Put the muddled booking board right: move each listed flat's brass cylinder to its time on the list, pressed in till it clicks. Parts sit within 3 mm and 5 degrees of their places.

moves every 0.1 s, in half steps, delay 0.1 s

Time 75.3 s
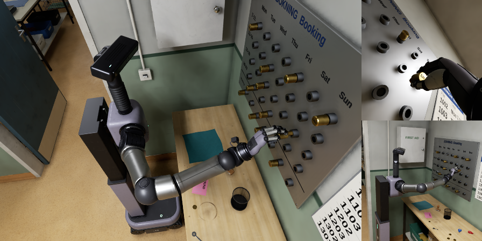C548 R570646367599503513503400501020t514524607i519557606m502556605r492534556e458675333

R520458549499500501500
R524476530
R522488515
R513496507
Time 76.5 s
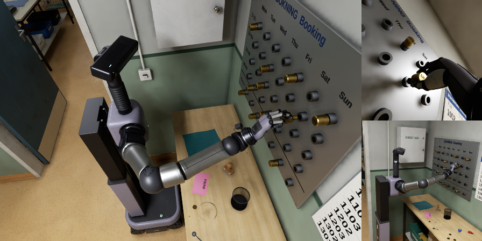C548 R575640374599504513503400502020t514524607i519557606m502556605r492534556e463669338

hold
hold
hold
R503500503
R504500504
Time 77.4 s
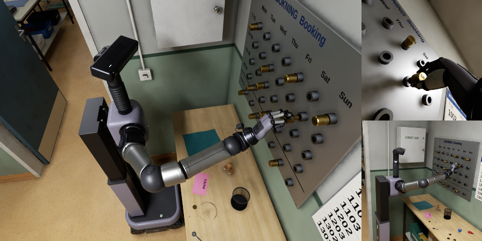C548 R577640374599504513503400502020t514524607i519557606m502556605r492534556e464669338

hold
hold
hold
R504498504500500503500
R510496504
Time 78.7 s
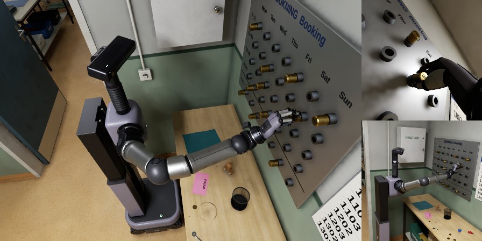C548 R583640375599503513503400501020t514524607i519556605m502556604r492534556e471667344

R492498500
hold
hold
hold
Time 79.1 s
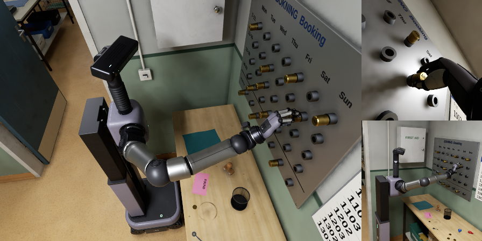C548 R582640374599504513504400502020t514524607i519556605m502557604r492534556e468667342

R493498502t501527491i499487496m501487495
R486498500t500510498i500496499m501496499
R466498498t500499500i500501500m500501500
R445496495t500498500i499502500m500502500
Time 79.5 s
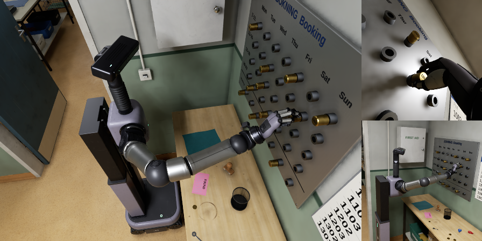C548 R582640374599505513505400502021t515524607i519558606m502558605r492534556e468667342

R427490487501500499500t500496500i499502500m500502500
R427482478t500496499i499503499m500503499
R449462461501500496500t499486498i500511500m501512500
R474444443t499490498i501509500m502510500
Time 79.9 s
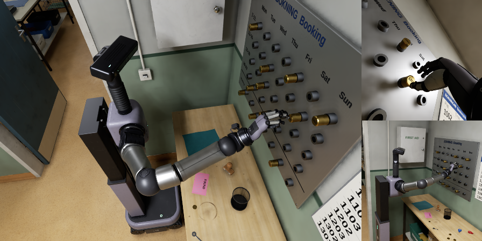C548 R570638371599504513504400501029t515520606i518561605m502561605r492534556e460669336

R493426428t499494498i502504500m503505500
R504418419500500497500t499500499i501498500m502498500
R510418422501500496500
R518428431m501497500
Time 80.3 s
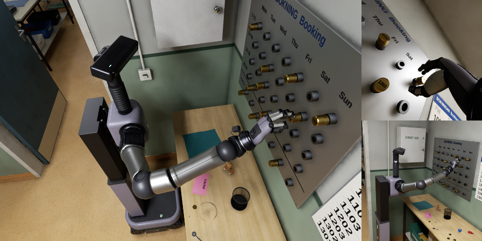C548 R569626359599502513502400501043t513512604i520567605m505568605r492534556e457670334

R535448454503502497500
R549466474
R558482494
R558492505
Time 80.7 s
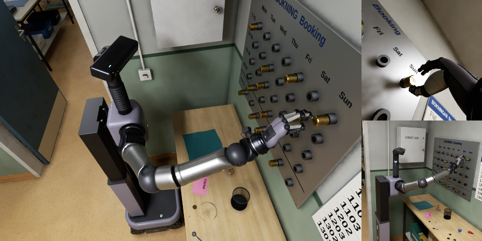C548 R576618350599500512500400500041t513512604i519566606m505566605r492534556e463668338

R547496508
R531498507
R514498505
hold
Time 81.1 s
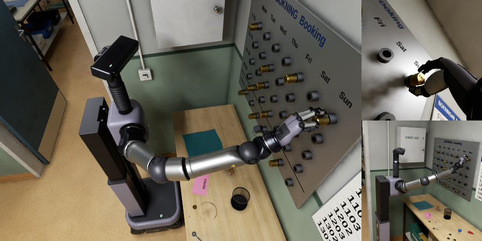C548 R584617351599500512500400500041t513512604i519566606m505566605r492534556e470665345

hold
R497498503
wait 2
Rt501513500i498489500m498490501
Rt502526498i499486499m498486498
Rt503526497i499484497m498486496
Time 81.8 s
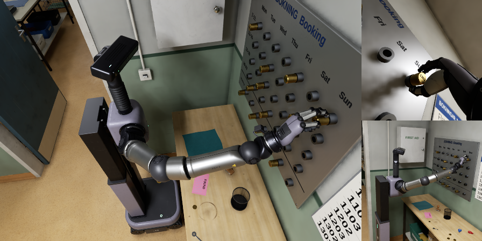C548 R584617351599500512500400500037t513514605i519564606m505564605r492534556e471665346

Rt503527494i499483495m500485494
Rt503532490i499483494m501484492
Rt502535487i499483494m501484492
Rt501536487i499483494
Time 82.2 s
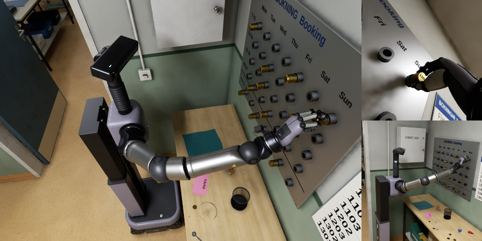C548 R584617351599500512501400500021t515522606i519556606m503555604r492534556e471665346

Rt500536486
hold
hold
R492494500e497508492
R482494499
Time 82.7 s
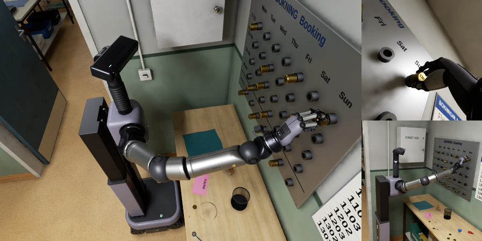C548 R584617351599501512501400500020t514522607i520555605m502555604r492534556e471665346

R470494497
R456496497
R440498494
R429508494
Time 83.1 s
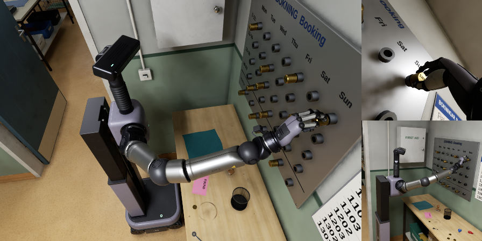C548 R583618351599501512501400500020t513523607i521556605m502556604r492534556e469667343

R440538496
R469574501499498501500
R492604506497498503500
R497620506496498504500
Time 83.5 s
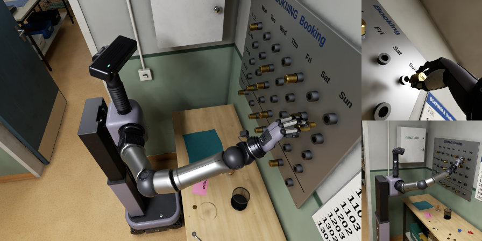C548 R572623349599500512500400500020t513523607i521556605m502556604r492534556e461672335

R496628504
R496626504499500504500
R499620504499500504500
R503606506
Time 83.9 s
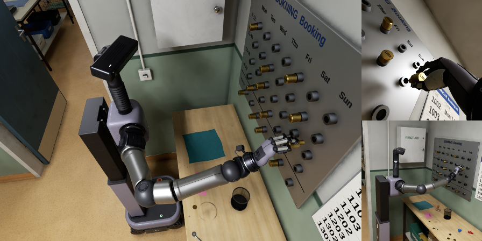C548 R572644349599502512502400501020t513523607i521556605m502556604r492534556e457681330

R514586505
R524562506
R527534506
R523514508
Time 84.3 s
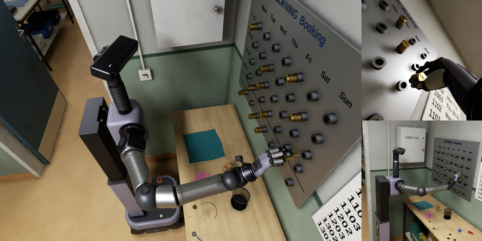C548 R574661350599503512503400502020t513523607i521556605m502556604r492534556e458684330

R514502505
hold
hold
hold
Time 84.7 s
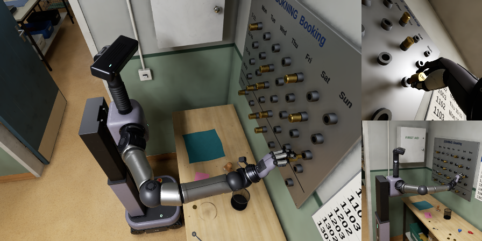C548 R578663350599504513503400502020t513523607i521556605m502556604r492534556e461683332

R502496504
R504496504
R507498504
R510498504
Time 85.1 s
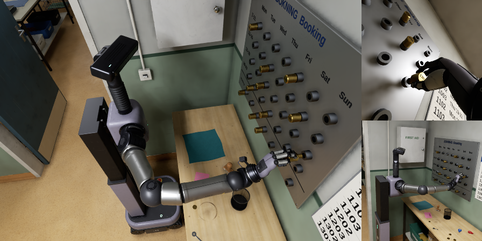C548 R578662351599504513503400502020t513523607i521556605m502556604r492534556e461682332

R511500502
R513498504
hold
hold
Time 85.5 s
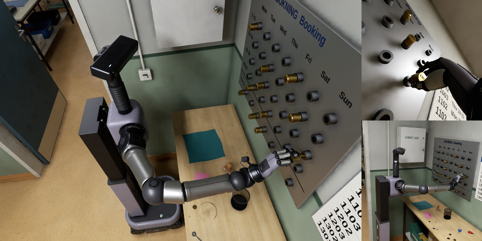C548 R581663351599504513504400502020t513523607i521556605m502556604r492534556e463681333

hold
R506498503507500501500
R513498504513500501500
R521500506
R530504509
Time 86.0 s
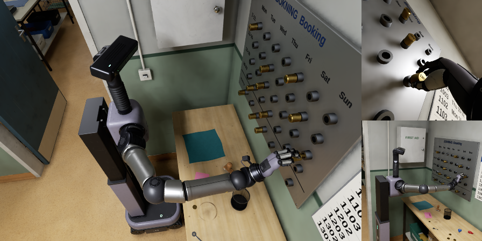C548 R581662351599504513504400498020t513523607i521556605m502556604r492534556e464681334

R541510511
R544514514
R544516514
hold
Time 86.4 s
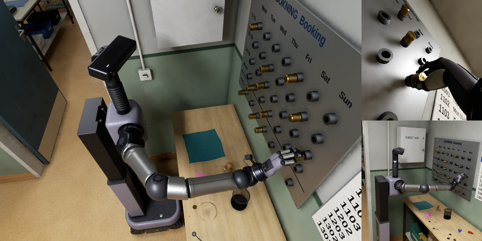C548 R583662351599502513503400496020t513523607i521555605m502555603r492534556e468680337

R521506506
R494500500
R493498499
hold
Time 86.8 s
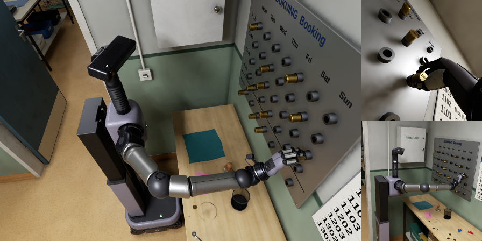C548 R585663352599503513503400495020t513524606i521555605m502556604r492534556e469680337

R496498502
R497498503500500500500
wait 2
R493498502t501518495i498492498m501491497
R486498500t501500500i500499500m500499500
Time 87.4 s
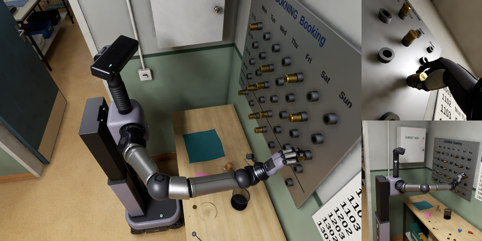C548 R585663352599503513504400496020t513524607i521555605m502556604r492534556e468680336

R466498498t500498500i500501500m500501500
R443498496t500497500i500502500m500503500
R427496502499500499500t500496499i500503499m500503499
R427496517t500491498i500507499m500508500
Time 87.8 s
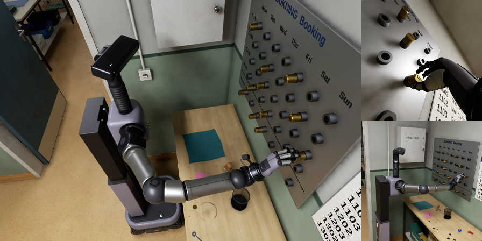C548 R579663351599503513504400496025t513521607i521558606m501559604r492534556e464681333

R442496550t500489498i499510500m502512501
R459498585499500499500t500493498i499506500m503508501
R471498613t500497499m503502500e507496504
R479498628499500499500t500501500m502497500e522486512
